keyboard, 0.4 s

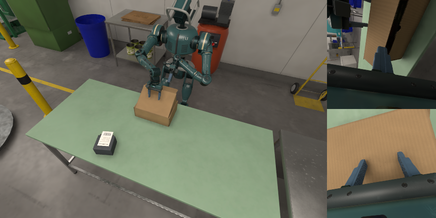R -52 858 910, -6 99 -15, -93 0 36, 70. L 63 822 1063, -31 53 -79, 18 85 50, 0. Base. Camera 1857, 2 74 68, 100 -2 0

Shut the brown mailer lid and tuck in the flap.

L> a9 f3 s13 i1
